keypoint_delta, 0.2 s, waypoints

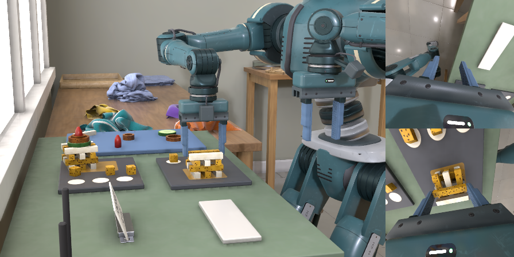R 26 312 1253, 1 100 -1, 98 -1 19, 77. L 252 224 1034, 0 100 0, -98 0 -21, 50. Base. Camera 382, 0 20 98, 100 0 0

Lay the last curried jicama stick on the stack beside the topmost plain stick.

R500501500505500502496500500 L500500500 B500500500
